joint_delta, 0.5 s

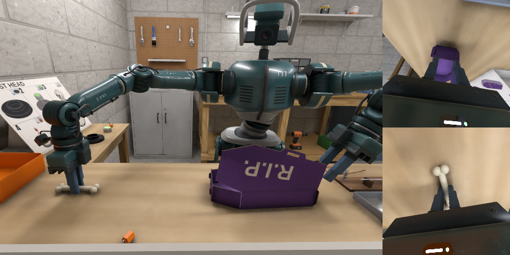R joints 100 51 -125 46 -65 76 -111, 541 -529 13, 1 1 -100, -98 -18 -1, 12. L joints 110 50 -115 110 -64 52 -36, 442 120 83, 5 -49 -87, 100 8 1, 36. Torso joints 338. Base. Camera 938 -144 341, -94 -16 -31, -18 98 2

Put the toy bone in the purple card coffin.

R560523535552447560540488 L498502501497506499513567 B500500500
